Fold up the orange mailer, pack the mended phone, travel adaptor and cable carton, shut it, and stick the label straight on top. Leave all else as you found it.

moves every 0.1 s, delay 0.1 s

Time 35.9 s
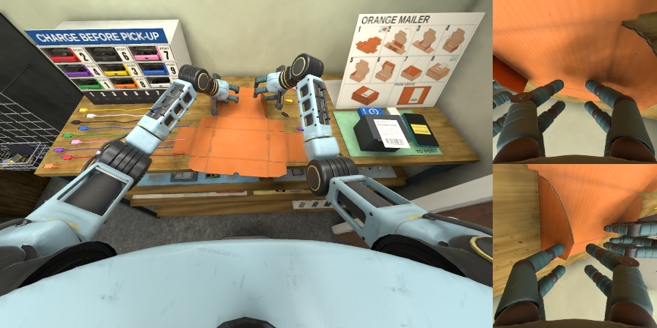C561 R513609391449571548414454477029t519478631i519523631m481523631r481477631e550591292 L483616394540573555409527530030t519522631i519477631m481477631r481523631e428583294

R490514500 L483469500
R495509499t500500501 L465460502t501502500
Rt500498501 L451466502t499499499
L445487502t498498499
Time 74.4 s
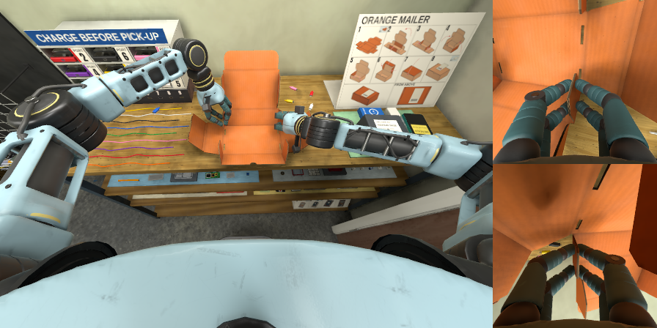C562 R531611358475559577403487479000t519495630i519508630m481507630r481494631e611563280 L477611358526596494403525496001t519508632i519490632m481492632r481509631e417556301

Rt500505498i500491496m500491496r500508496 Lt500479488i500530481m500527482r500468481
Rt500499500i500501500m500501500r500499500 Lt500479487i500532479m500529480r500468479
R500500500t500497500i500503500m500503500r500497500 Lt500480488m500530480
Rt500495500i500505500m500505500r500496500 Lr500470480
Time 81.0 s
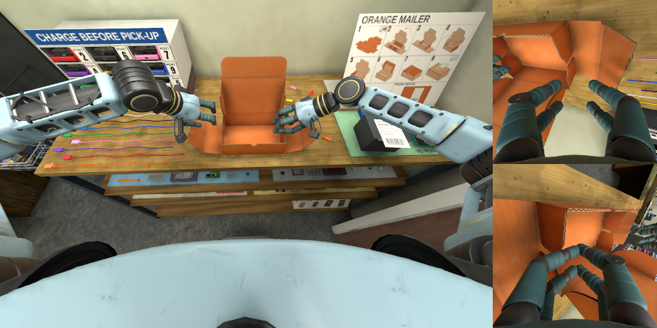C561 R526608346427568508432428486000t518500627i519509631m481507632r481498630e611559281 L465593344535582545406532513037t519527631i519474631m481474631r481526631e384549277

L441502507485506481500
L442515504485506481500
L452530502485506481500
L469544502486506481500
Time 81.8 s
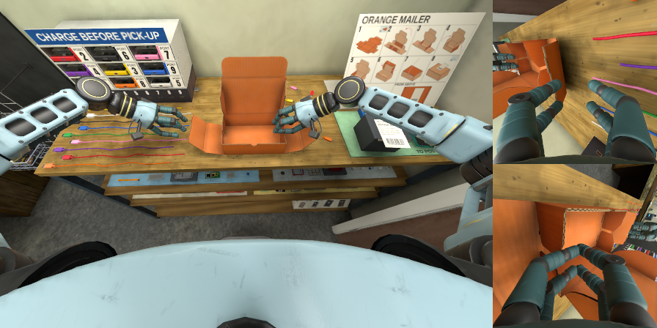C561 R526608346427568508432429486000t518500627i519509631m481507632r481498630e612559281 L441610346571570512430571507037t519526631i519474631m481474631r481526631e379557267

hold
L502501499500500500500
hold
hold
L506500501501501500500
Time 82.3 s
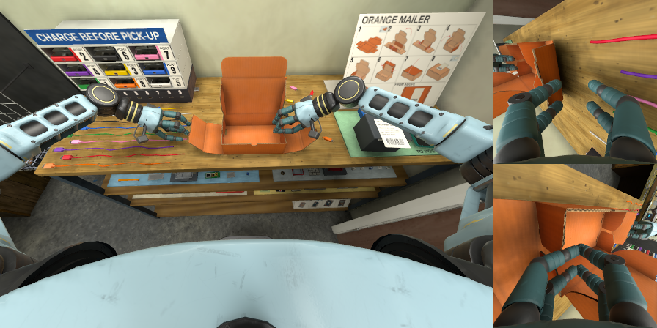C561 R526608346427568508432429486000t518500627i519509631m481507632r481498630e612559281 L443613346573568510431573506037t519526631i519474631m481474631r481526631e381558269

L510499502
L514496502
L518491501501500500500
L527486501
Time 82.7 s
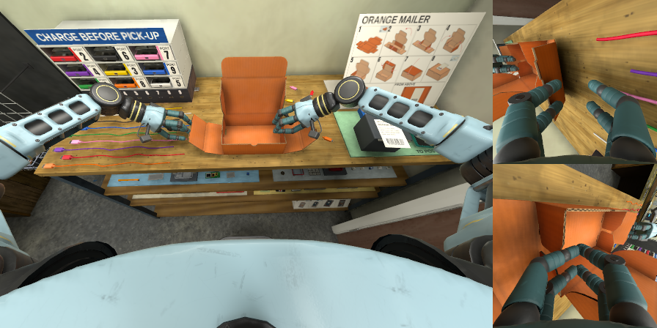C561 R526608346427568508432429486000t518500627i519509631m481507632r481498630e612559281 L446613346573568510432573507037t519526631i519474631m481474631r481526631e381559270

L535483501
L540486500
L540492500
L536499500m500499500
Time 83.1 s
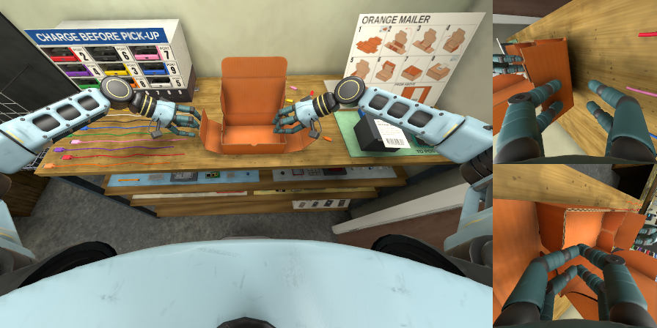C561 R526608346427568508432429486000t518500627i519509631m481507632r481498630e612559281 L457608347573568510431572507036t519526631i519474631m481474631r481526631e383558273

L530504500e510501514
L520505500
Li500498501
Li500498501
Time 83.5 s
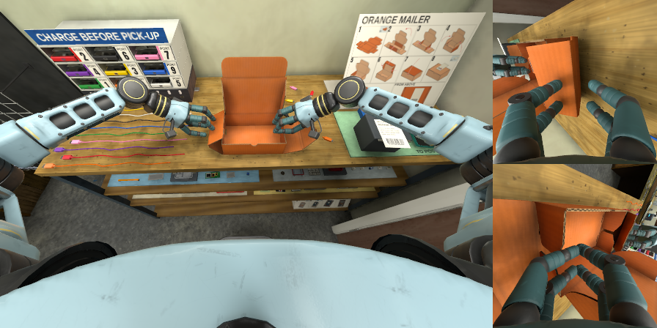C561 R526608346427568508432429486000t518500627i519509631m481507632r481498630e612559281 L465608347573568510432573507036t519526631i519475630m481473631r481526631e386559277

hold
Li500497501
hold
L505504498500501493500i500496502
L509508496500503479500
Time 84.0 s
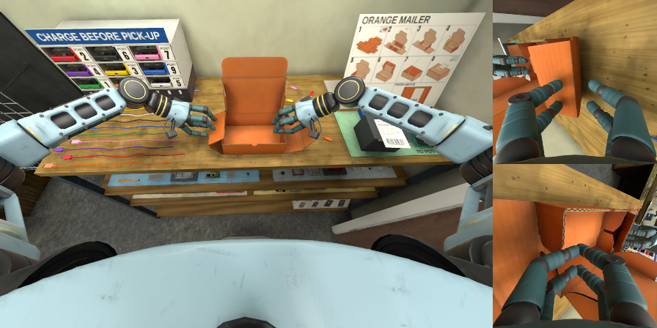C561 R526608346427568508432429486000t518500627i519509631m481507632r481498630e612559281 L466608347573567510432573507035t519526631i519475630m481473631r481526631e386559277

L511510495501502480500t500499500i500498501m500501500r500499500
L511509496501500496500
L510505498501498512500
L509502499500498518500i500502501
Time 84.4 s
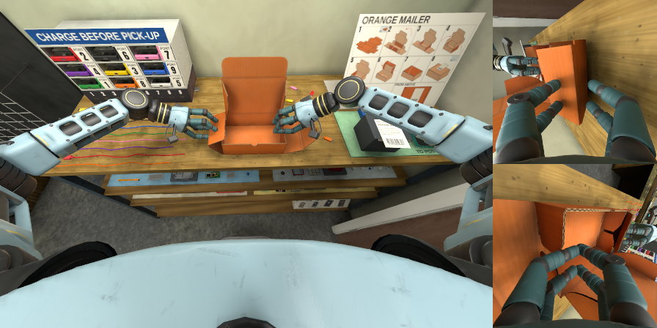C561 R526608346427568508431429486000t518500627i519509631m481507632r481498630e612559281 L468610346584554508446584509037t519526631i519472631m481474631r481526631e387564276

L506500500500498515500
L503499500
hold
Li500502500
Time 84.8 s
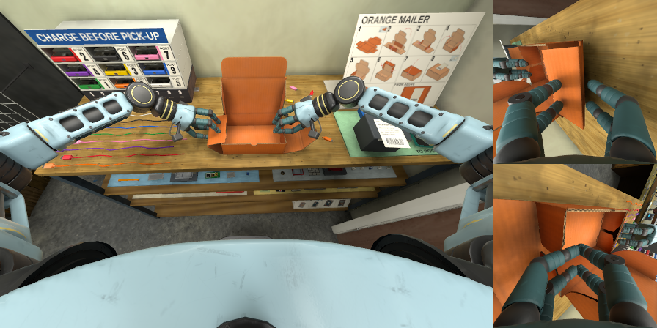C561 R526608347427568508432429486000t518500627i519509631m481507632r481498630e612559281 L469610346574567509433574507036t519526631i519473631m481474631r481525631e387560278

hold
hold
Li500502500
L502502500501499502500r500501500
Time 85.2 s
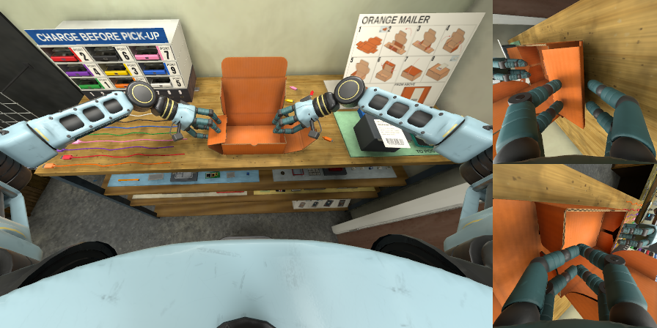C561 R526608346427568508432429486000t518500627i519509631m481507632r481498630e612559281 L470610346573567509432573507036t519526631i519474631m481474631r481525631e387560278

L504500500501499507500
L507497500500498512500t500501500m500499500e505485510
L511494500501498515500
L513492500502497516500
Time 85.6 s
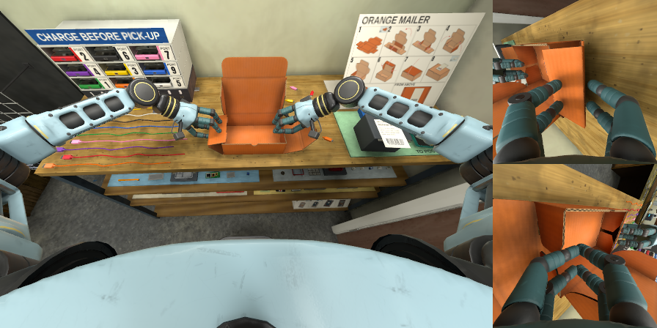C561 R526608347427568508432429486000t518500627i519509631m481507632r481498630e612560281 L471610346568572510427568507036t519526631i519474631m481474631r481526631e388558280

L516491500504498513500
L517490499505498511500i500500501
L519491499507498512500
L520492498508497515500r500497500
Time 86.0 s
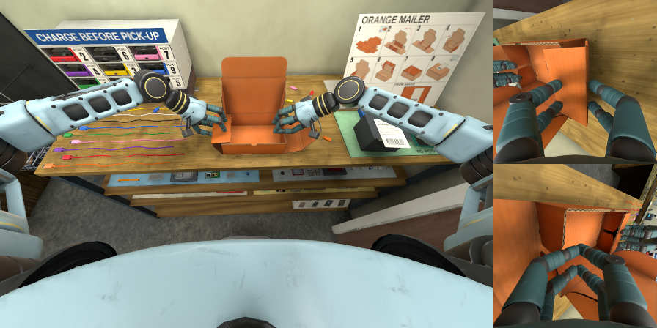C561 R526608346427568508432429486000t518500627i519509631m481507632r481498630e612559281 L475607346557581515418556507036t519527631i519474631m481473631r481528631e390553283

L521495498509496520500i500500499
L521498498511494525500i500500499
L517501498513492529500r500496499
L514504498516490530500r500495499
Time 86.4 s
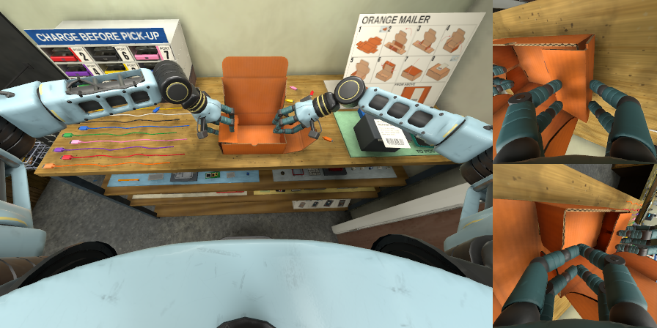C561 R526608346427568508432429486000t518500627i519509631m481507632r481498630e612559281 L481606345535590526406534508038t519528631i519474631m481473631r481529632e396547290

L509505499521490529500e541480524
L506505499526491525500t500498500r500495499
L502502499529498517500i500500501
L499500498529505508500m500501499
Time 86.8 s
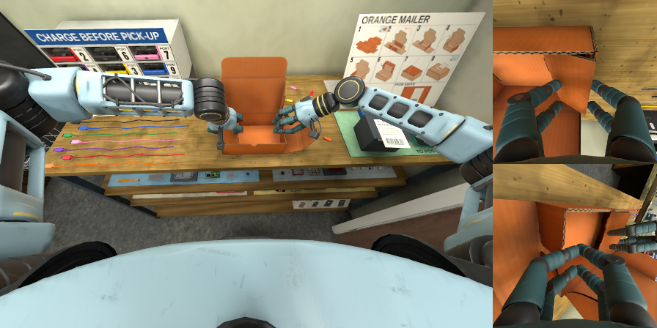C561 R526608346427568508432429486000t518500627i519509631m481508632r481498630e611559281 L483607346502587550400502501039t519528631i519473631m481473631r481527631e409541298

L497499498524512502500t500491498i500512498m500512497r500487497
L496501497519515499500t500484495i500524492m500523492r500478493
L495502497511517498500t500488496i500521493m500518494r500483494
L496502498505517498500t500487496i500518494m500515495r500483494
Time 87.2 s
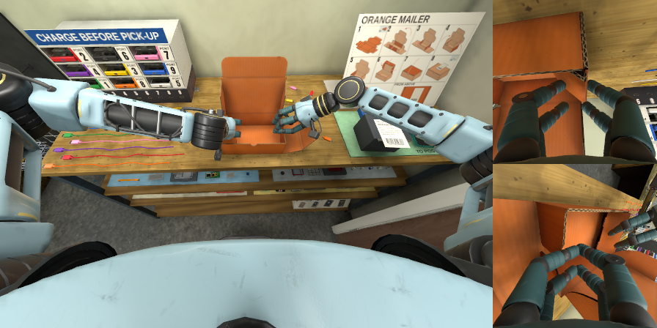C561 R526608346427568508432428486000t518500627i519509631m481508632r481498630e612559281 L482607346507570571401497513021t519521630i519483629m481488627r481517629e408541297

L497502499501516497500t500488497i500511496m500509497r500482493e477498485
L498501499500515497500t500489497i500511496m500508498r500480492
Rm500465476 L497502500499511498500i500513494m500506498r500480491
L497503501499508499500t500492498i500517493m500505499r500479491
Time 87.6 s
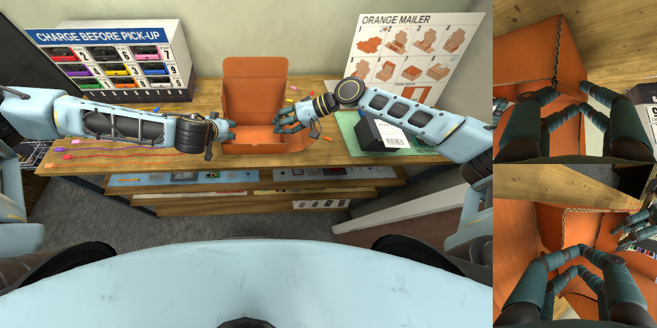C561 R526608346427568508432429486000t518500627i519509632m481508632r481499630e612559281 L480607346522568570405500530011t519513628i519486629m481499623r481514628e400541293

Lt500493498i500520491m500504498r500479490
Li500523489m500505498r500479490
L500502500t500493497i500525487m500506496r500478488
L500501500i500526486m500507496r500477488
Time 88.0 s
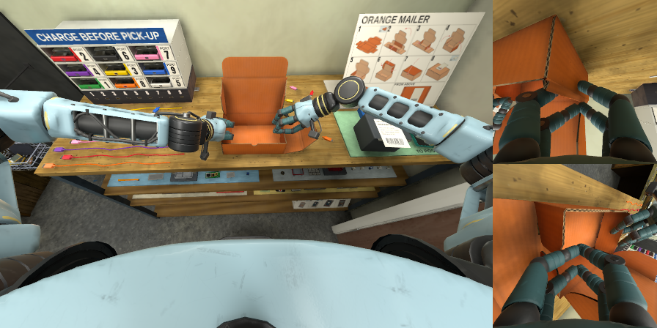C561 R526608346427568508432428486000t518500627i519509632m481508632r481499630e612559281 L480607346526567569406501534009t519510628i519485629m481501623r481512628e397541290

L500499500t500492496i500527485m500508495r500476487
Li500528484m500508495r500475486
L500498500i500529484m500509495
hold
hold
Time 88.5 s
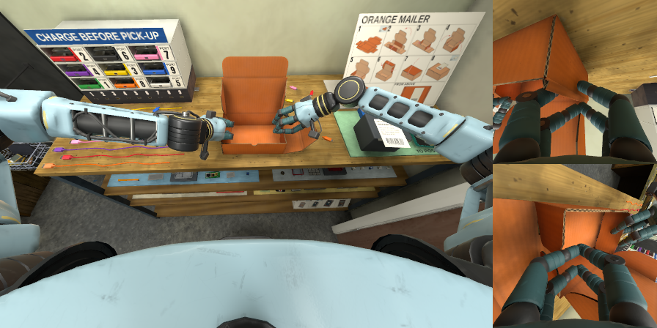C561 R526608346427568508432428486000t518500627i519509632m481508632r481499630e611559281 L479607346526568569406501534009t519510627i519485629m481502623r481512628e397540290

Lm500508495
L500500500
hold
Li500529483r500475485
Lt500493497
L500501500
L501503500
L501504500
L501506500
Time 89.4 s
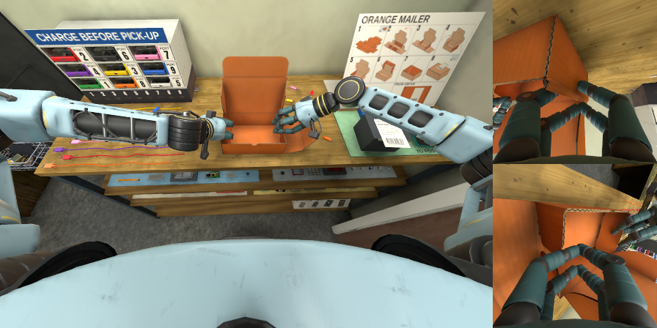C561 R526608346427568508432428486000t518500627i519509632m481508632r481499630e611559281 L480607346526568569406501534009t519510628i519485629m481502623r481512628e397540290

L501506499r500474485
L501508499r500475486
L501509499r500476486
L501510499
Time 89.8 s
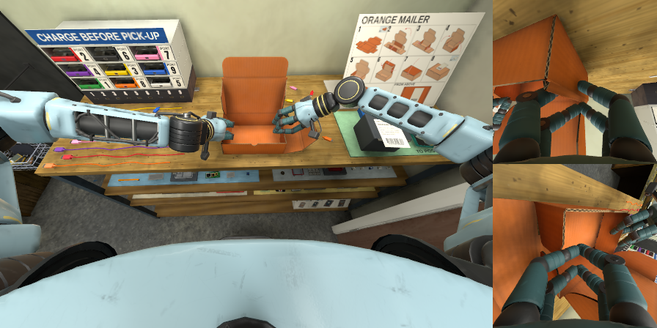C561 R526608347427568508432428486000t518500627i519509632m481508632r481499630e611560282 L480607346526567570406501534009t519510628i519485629m481502623r481512628e397541291

Lt500489495i500526486r500477488
hold
L501509500
hold
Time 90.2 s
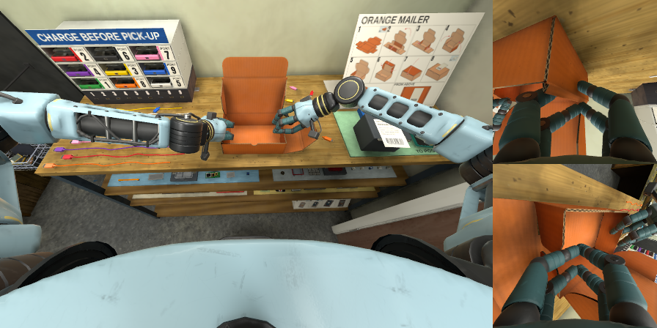C561 R526608347427568508432428486000t518500627i519509632m481508632r481499630e611560282 L480608346526567570406500534008t519510627i519486629m481502623r481512628e397542291

hold
hold
Rt501509496i500471483m500470482r500523485 L501510500t500494497i500520490m500502498r500483492
Rt501506498i500475487m500475486r500518489 L501511500t500497499i500515493m500498501r500487495
Rt501504499i500478490m500478489r500515492 L501512500t500499500i500512496m500495503r500491497
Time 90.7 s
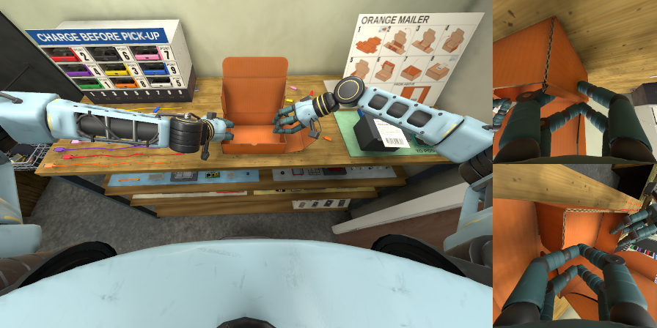C561 R526608347427568508432428486000t518500627i519509632m481508632r481498630e611560282 L480608347526567570406500534008t518510627i519485629m481501623r481512628e397542291

Rt501503499i500481491m500481491r500513493 Lt500501501i500510497m500494503r500493498
Rt501501500i500482492m500482492r500511494 L502512500t500502501i500508498m500494503r500495499
Ri500483493m500484493r500510495 Lt500502501i500506498m500495502r500496499
Rt501500500i500484493r500509495 Lt500502501m500496502r500497500
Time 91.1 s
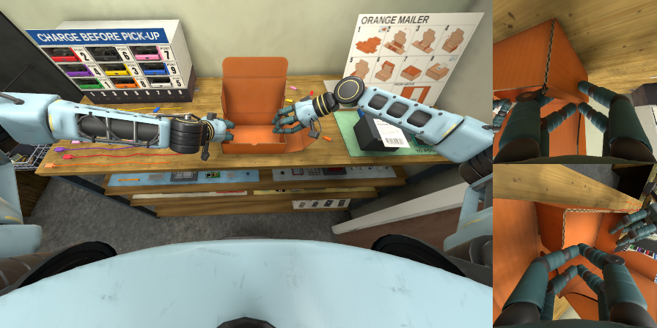C561 R526608347427568508432428486000t517500628i519510632m481508632r481498630e611560282 L480608346526567570406500534011t518512628i519485629m481494626r481513628e397542291

Ri500485493m500485493r500508496 Lt500503501i500503499m500495502r500498500
Lt500502500i500504498m500497501r500497500
Rt501499501i500486494m500486494 Lt500501500i500504499
Rr500507496 Lr500497501
Lm500499500
